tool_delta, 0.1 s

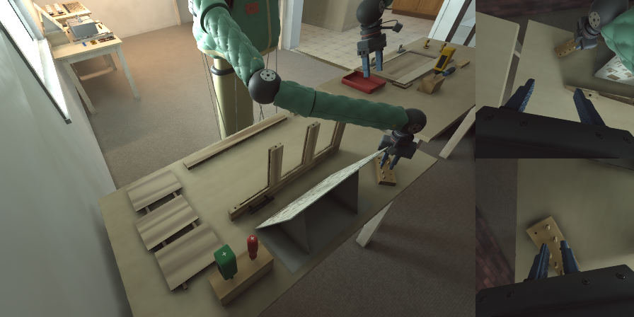R 547 710 662, 0 100 0, -86 0 52, 22. L 498 428 900, 22 92 -33, -81 -1 -58, 71. Base. Camera 782, -5 69 72, 100 7 0

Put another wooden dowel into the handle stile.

R500500513 L500500500500500500500 B500500500
